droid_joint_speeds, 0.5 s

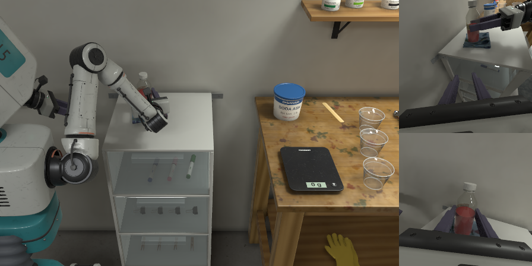R joints 140 0 136 126 -49 -89 34, 544 -364 299, 95 27 -14, 27 -96 0, 56. L joints 102 24 -97 107 -108 34 -145, 492 -130 234, 37 -73 -57, -89 -46 1, 40. Torso joints 187. Camera -826 -576 1095, 81 0 -58, 0 -100 0

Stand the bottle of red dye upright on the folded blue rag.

[0.00, 0.00, 0.00, 0.00, 0.00, -0.01, -0.01, 0.26, 0.00, 0.00, 0.00, 0.00, 0.00, 0.00, 0.00, 0.69, 0.000]
